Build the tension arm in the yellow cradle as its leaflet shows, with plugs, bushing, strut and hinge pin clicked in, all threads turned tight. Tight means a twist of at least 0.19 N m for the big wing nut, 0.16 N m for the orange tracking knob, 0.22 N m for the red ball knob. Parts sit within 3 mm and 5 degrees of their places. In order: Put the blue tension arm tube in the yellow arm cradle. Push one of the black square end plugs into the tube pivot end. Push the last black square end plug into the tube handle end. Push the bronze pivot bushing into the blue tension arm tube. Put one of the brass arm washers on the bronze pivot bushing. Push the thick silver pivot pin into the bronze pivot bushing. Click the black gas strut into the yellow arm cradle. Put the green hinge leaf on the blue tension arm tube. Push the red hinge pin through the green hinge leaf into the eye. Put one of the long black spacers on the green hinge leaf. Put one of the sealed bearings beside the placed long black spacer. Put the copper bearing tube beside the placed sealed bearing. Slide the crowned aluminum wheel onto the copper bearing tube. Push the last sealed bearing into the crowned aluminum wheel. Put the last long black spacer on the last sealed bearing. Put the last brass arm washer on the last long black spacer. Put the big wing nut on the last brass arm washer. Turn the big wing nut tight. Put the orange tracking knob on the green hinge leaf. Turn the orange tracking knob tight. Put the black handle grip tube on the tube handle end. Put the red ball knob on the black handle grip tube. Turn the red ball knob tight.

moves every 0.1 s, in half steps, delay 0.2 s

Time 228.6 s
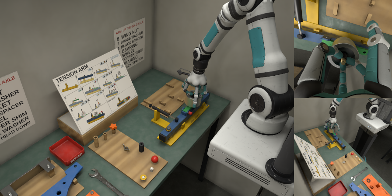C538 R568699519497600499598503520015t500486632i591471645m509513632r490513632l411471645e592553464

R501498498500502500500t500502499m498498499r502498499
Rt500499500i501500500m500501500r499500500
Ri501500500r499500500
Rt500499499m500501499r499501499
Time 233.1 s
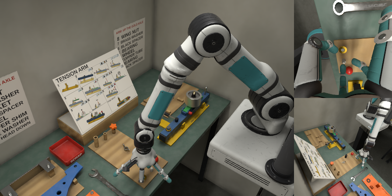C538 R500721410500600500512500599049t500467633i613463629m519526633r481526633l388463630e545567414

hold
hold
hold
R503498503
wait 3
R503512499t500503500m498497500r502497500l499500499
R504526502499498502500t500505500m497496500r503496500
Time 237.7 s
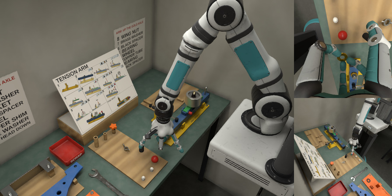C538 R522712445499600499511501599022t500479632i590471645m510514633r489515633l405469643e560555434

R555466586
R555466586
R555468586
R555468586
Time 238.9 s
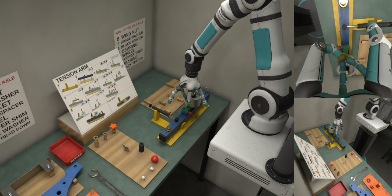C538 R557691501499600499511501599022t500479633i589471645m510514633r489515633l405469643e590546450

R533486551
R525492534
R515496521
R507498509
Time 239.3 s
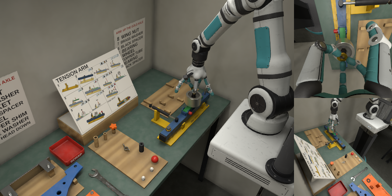C538 R566686516499600499511501599022t500479633i589471645m510514633r489515633l405469643e594547454

R504500502
hold
hold
hold
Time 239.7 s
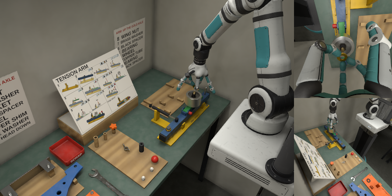C538 R568686519500600500511500599022t500479633i589471645m510514633r489515633l405469643e595548456

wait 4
R502498496r501494496
hold
hold
Rm499498499
hold
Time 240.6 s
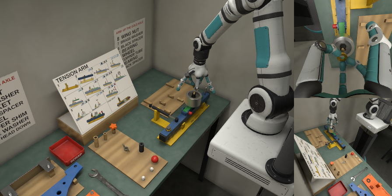C538 R568686519500600500511500599022t500479633i589471645m510514632r488515632l405469643e595548455

R501502498
R500512500504500502500
R500524500508500501500
R502530501508500501500
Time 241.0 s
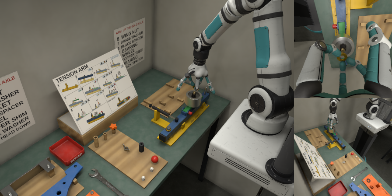C538 R568686519499600500511500599022t500479633i589471645m510514633r488515632l405469643e594548456

R502528501508500501500
R502522501
R501518498
R503514499
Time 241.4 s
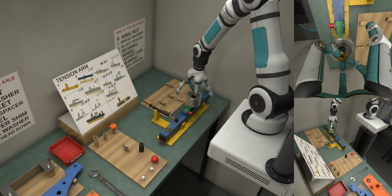C538 R568693519499600506511494599022t500479633i589471645m510514633r488515632l405469643e593549458

R503514499
R501508498
hold
hold
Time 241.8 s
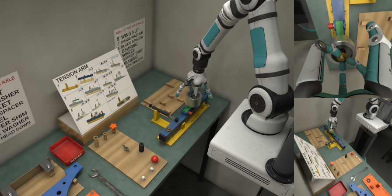C538 R568696519499600506511494599022t500479633i589471645m510514633r488515632l405469643e592551461

Rt500503498m500498499r502496497l496499498
Rt500501499m500499499r501499499l499500499
Rt500499500m500501500r499500500l501500500
Rr499501500
Rt500499500m501501500l503501502
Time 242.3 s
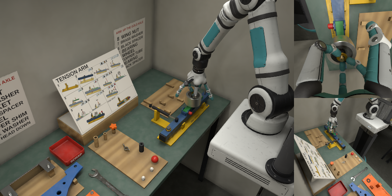C538 R568696519499600506511494599022t500479633i589471645m510514633r488515632l404469642e592551461

Rt500498500i503499499m502502500r499502500l500500501
Rt500495500i513496493m505506500r497505500l491497494
Rt500494500i516495491m506508500r497506500l486496490
Rt500496500i515495490m505506500r497505500l490497493
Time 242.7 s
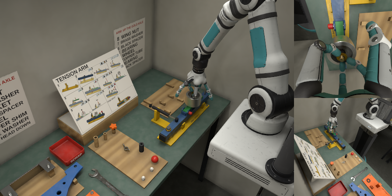C538 R567696519499600506511494599025t500478633i590471645m510515633r487516632l406469644e592551461

Ri511496491l488496490
R503494499i508497493
R503484499
R503478499l497499497
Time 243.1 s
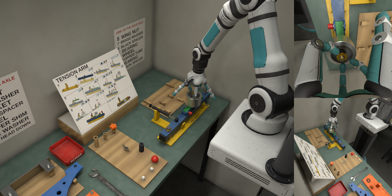C538 R567696519499600506511494599039t500472633i607465634m516522633r484521632l393466635e592551461

R503478499
R501484498
R501492498
hold
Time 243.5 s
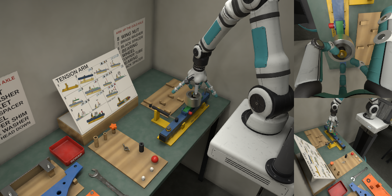C538 R568693519499600506511494599040t500472633i612464630m516522633r483522632l388464630e593549458

R502498501i501500499
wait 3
Rt500496504m502503504r498504504
Rt500481513m511516513r489516513
Rt500462516m525534516r475535517
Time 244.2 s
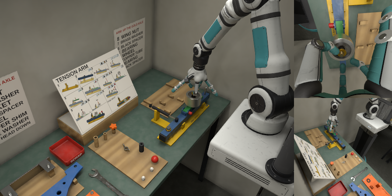C538 R568692520499600506511494599040t500472633i613464629m516522633r483522632l388464629e593549458

Rt500450509m530542509r470542510
Rt500462502m525534501r475534501
Rt500476497m514519497
hold
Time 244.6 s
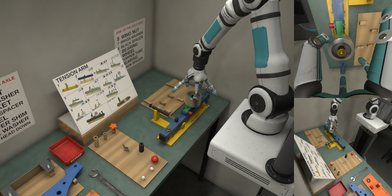C538 R567692520499600506511494599117t500434650i613464629m539554650r461554650l388464629e593549458

hold
Rt500498499
Rt500502500
R496490494500496500500t500509500m498497500r502497500
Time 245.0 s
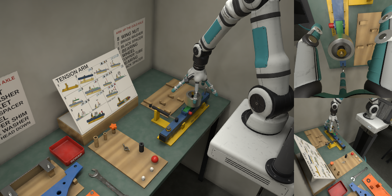C538 R568692519499600506511494599158t500411647i613464629m552572647r447572647l388464629e593549458

R487478486500490500500t500512500m496494500r504494500
R470470474500478500500t500511500m494492500r506492500
R454470461499464497500t500508499m494492499r506492499
R438484450499454497500t500505500m494492499r506493499
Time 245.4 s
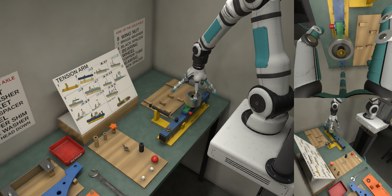C538 R566690518499600506508494600152t500419647i613464629m550569647r450569648l388464629e593548456

R428502444499446497500t500504500m494492500r506493499
R423514440499442497500t500504500m494492500r506492500
R423518440499442497500t500506500m494491500r506491500
R425524440498444499500t500507500m493491500r506491500
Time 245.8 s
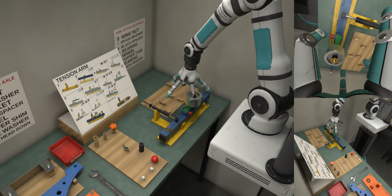C538 R553687508499600505474495596129t500428647i613464629m542558646r458559647l388464629e590546450

R426528443498444499500t500507500m493491500r507491500
R428530444498444499500t500507500m493491500r507491500
R428532444498444499500t500507500m493490500r507491500
R428532444498446499500t500508500m493490500r507490500
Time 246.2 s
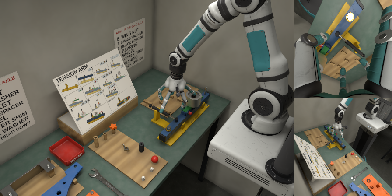C538 R535692495499600504435496576106t500436647i613464629m534548647r465548647l388464629e580549448

R427532441498446499500t500508500m493490500r507490500
R427532441498444499500t500509500m493491500r507490500
R428532444498444499500t500510500m493491500r507490500
R430532445497446501500t500511500m494491500r507491500
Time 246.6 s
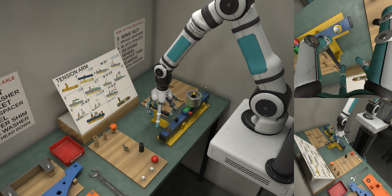C538 R519700482500600503409499542081t500445647i613464629m526536647r473537647l388464629e568554447

R430532445497446501500t500511500m497495500r503496500
R430534445497446501500t500511500m498496500r503496500
R430536445497446501500t500511500r501498500
R433536448500448500500t500502499i499500501m497497499r503496499
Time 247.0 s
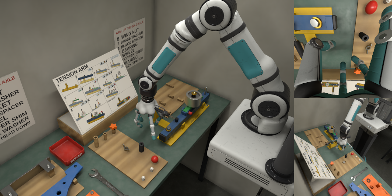C538 R502707470500600502400500500056t500458647i613464629m519526647r481527647l388464629e556561444

R438536452500452500500t500501500i500500501m499500500r500499500
R450530459497460501500t500503500
R461524468497470501500t500506498i498500501m498497498r502497498l501500501
R473518478499478502500t500501500i499500500m501500500r500501500l500499500
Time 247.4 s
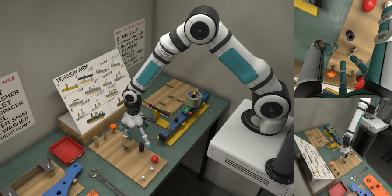C538 R486716458501600501408501461046t500466646i613463629m517524646r483524646l388464629e544571439

R483512484499486502500t500500501i502499498l499500500
R492506492499492502500i502499498
Ri503499497
Ri503499497
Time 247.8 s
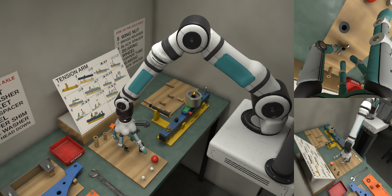C538 R479721452500600500417500445044t500469646i609464633m517524646r483524646l387463629e539577437

hold
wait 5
R504496502
hold
hold
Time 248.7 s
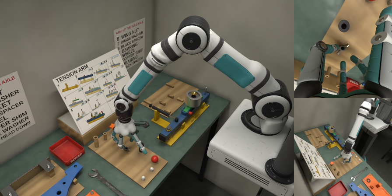C538 R479721452500600500417500444045t500469647i612463630m518524646r483525646l388464630e539577437

R504512502t500502500i501500499r500499500
R503528503t500505500m498497500r502497500
R503538503500502500500t500506500m497496500r503496500
R502538501t500506500r503496500
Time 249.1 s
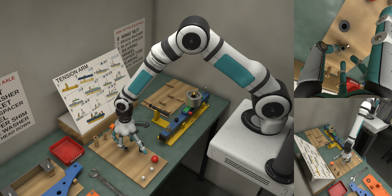C538 R479722452500600500417500444045t500470647i611464630m518524646r482524646l388464630e539578437

R504530500t500506500m497496500r503496500
R504518500t500506500m497496500r503496500
R502506501t500506500m497496500r503496500
Rt500506500m497496500r503496500
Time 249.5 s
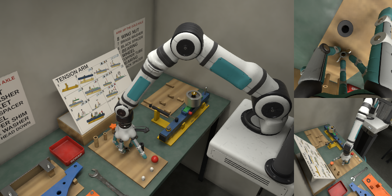C538 R479730453500600500417500444033t500477647i610464631m515520647r486520647l388464630e535583438

Rt500506500m497496500r503496500
Rt500506500m497496500r503496500
Rt500502499m499499499r501499499
Rt500507495i501500499m496495496r504495496l500499500
